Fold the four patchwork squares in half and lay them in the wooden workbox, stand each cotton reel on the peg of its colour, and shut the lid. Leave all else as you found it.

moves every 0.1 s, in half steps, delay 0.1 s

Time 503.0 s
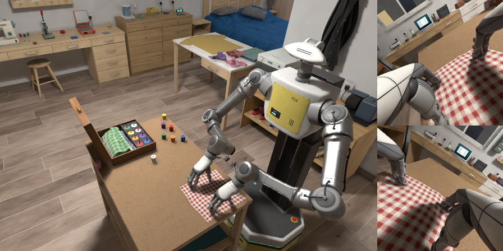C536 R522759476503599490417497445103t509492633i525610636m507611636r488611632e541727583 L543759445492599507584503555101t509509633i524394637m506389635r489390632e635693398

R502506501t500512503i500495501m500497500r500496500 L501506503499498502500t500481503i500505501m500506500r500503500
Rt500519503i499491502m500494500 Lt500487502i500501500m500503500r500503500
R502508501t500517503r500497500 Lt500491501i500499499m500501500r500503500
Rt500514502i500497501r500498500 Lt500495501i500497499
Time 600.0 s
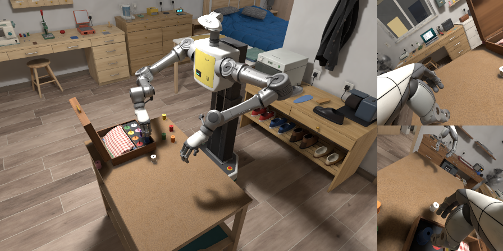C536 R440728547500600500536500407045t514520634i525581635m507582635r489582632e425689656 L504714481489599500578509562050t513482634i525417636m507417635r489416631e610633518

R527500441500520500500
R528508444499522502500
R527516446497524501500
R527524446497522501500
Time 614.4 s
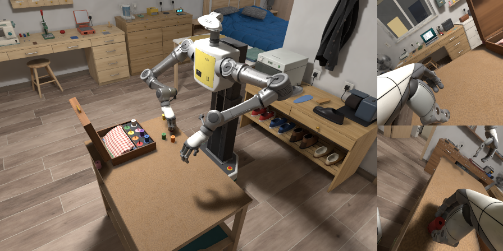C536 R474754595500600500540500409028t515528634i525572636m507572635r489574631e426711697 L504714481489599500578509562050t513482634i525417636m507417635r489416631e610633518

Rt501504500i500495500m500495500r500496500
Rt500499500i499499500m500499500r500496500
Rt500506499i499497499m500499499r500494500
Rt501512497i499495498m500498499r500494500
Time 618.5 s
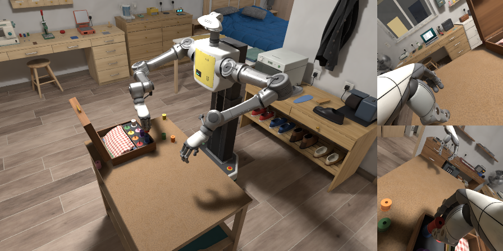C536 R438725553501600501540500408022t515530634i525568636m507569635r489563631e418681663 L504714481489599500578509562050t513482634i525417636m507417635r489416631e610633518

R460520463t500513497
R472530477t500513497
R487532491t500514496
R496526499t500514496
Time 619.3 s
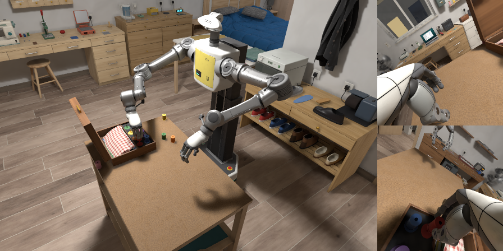C536 R428733544500600500540500408022t515530634i525568636m507569635r489563631e423682654 L504714482489599500578509562050t513482634i525417636m507417635r489416631e610633518

Rt500514496
R502502504t500514496
R502508504t500514496
R502510504t500513497
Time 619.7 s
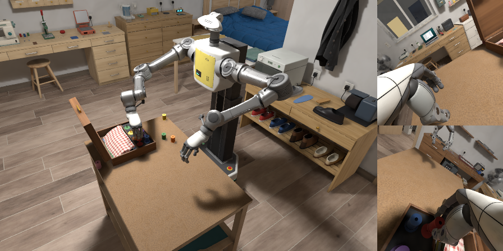C536 R428733544500600500540500408022t515530634i525568636m507569635r489563631e423682654 L504714481489599500578509562050t513482634i525417636m507417635r489416631e610633518

R502510504t500513497
R501510503t500513497
R501510503t500514496
R501508503t500514496
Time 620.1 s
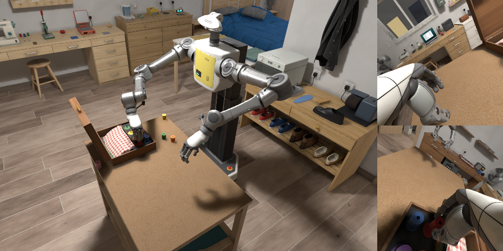C536 R428736544500600500540500408022t515530634i525568636m507569635r489563631e424683654 L504714481489599500578509562050t513482634i525417636m507417635r489416631e610633518

R502508504t500514496
R502508504t500513497
R502510504t500513497
R501510503t500513497
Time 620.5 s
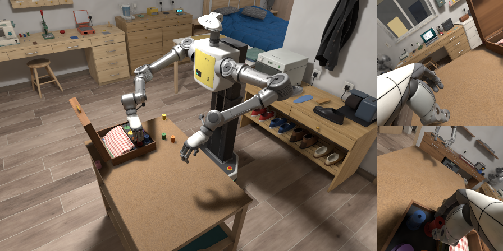C536 R428738544500600500540500408022t515530634i525568636m507570635r489563631e424685654 L504714481489599500578509562050t513482634i525417636m507417635r489416631e610633518

R501510503t500514496e504498493
R501510503t500514496
R501508503t500514496
Rt500513497
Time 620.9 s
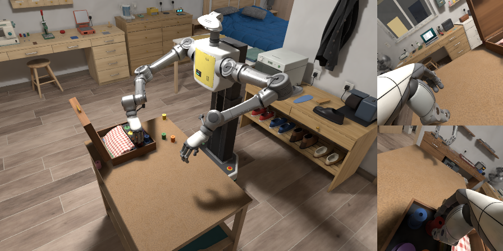C536 R428741544500600500540500408022t515530634i525568636m507570635r489563631e425685654 L504714481489599500578509562050t513482634i525417636m507417635r489416631e610633518

Rt500513497
Rt500513497
Rt500514496
Rt500508498i499495499m500497499
Rt500501500i500499500m500499500
Rt500499500i500501500m500501500r500501500
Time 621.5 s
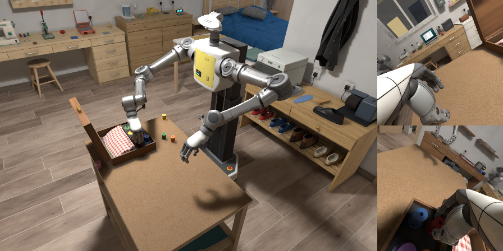C536 R428741544500600500540500408022t515530634i525568636m507569635r489563631e425685654 L504714481489599500578509562050t513482634i525417636m507417635r489416631e610633518

hold
Rt500499500i500501500m500501500r500502500
Ri500501500m500501500r500502500
Rt499496500i500504500m500504500r500504500
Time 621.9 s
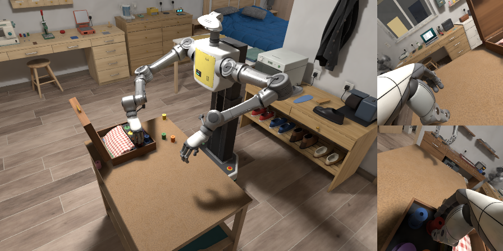C536 R428741544500600500540500408026t515528634i526570636m507571636r489564631e425685654 L504714481489599500578509562050t513482634i525417636m507417635r489416631e610633518

Rt499494500i500509500m500507500r500510500
R501492503t499492500i499511500m500510500r500514500
R501484503r500514500
R502472504
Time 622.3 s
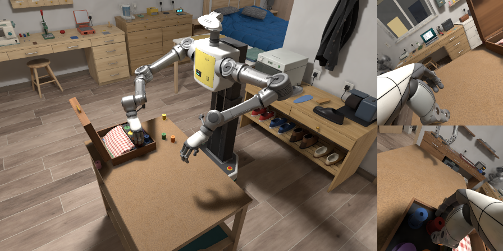C536 R428741544500600500540500408036t514524634i526576636m507576636r489571631e425685654 L504714481489599500578509562050t513482634i525417636m507417635r489416631e610633518

R502460504t500499500
R507452504
R518450512
R534456518
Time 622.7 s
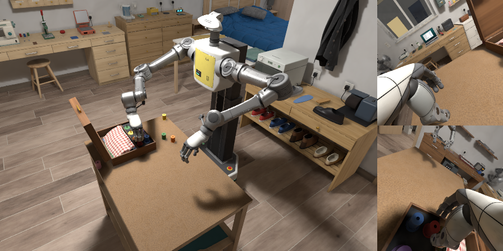C536 R429734544500600500540500408046t513519634i525582636m507582636r489582631e423682654 L504714481489599500578509562050t513482634i525417636m507417635r489416631e610633518

R551470525
R559484530
R565492532
R565494532
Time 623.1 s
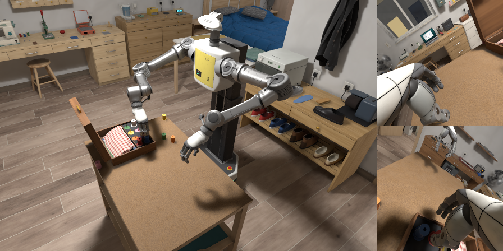C536 R437728548500600500540500408046t513519634i525582636m507582636r489583631e420682659 L504714481489599500578509562050t513482634i525417636m507417635r489416631e610633518

R565498532500498500500
R565504532
R565508529e503518509
R564512531e504520508
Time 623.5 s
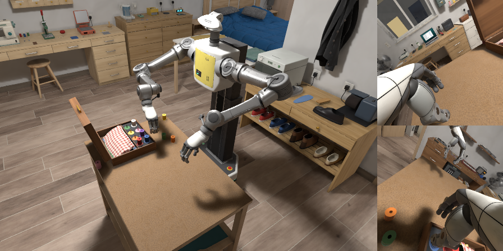C536 R452727555499600500540500409046t513519634i525582636m507582636r489583631e420685663 L504714481489599500578509562050t513482634i525417636m507417635r489416631e610633518

R564518531e509528508
R562520530e511528505
R560524529
R559528527
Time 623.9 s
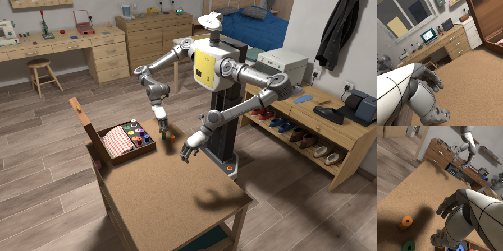C536 R463730560499600500540500409046t513519634i525582636m507582636r489583631e422690664 L504714481489599500578509562050t513482634i525417636m507417635r489416631e610633518

R553538526
R543546522
R530558516
R519560511
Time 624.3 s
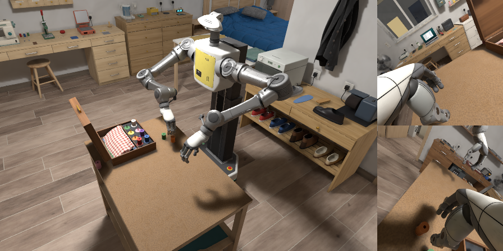C536 R475738565499600500540500409046t513519634i525582636m507582636r489583631e425698666 L504714481489599500578509562050t513482634i525417636m507417635r489416631e610633518

R508556506
R502546504
R501534503
R501522503
